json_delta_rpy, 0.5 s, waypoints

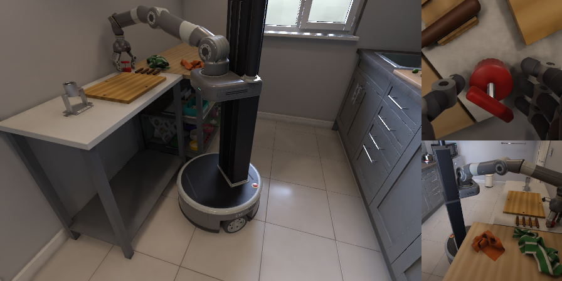R 453 -656 895, 0 1 -100, 94 34 0, 71, tips 0 -49 176, 30 46 178, 0 46 178, -30 46 178. Base. Camera 479 989 1315, -32 -76 -56, -93 38 1

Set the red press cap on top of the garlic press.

{"arm": {"position": {"x": 0.3, "y": -0.1, "z": -9.4}, "rotation": {"roll": -0.4, "pitch": -0.4, "yaw": -0.3}, "thumb": {"thumb_x": 0.0, "thumb_y": 0.3, "thumb_z": 0.3}, "index": {"index_x": 0.0, "index_y": -0.3, "index_z": 0.2}, "middle": {"middle_x": 0.0, "middle_y": 0.4, "middle_z": 0.0}, "ring": {"ring_x": 0.0, "ring_y": -0.1, "ring_z": -0.3}}}
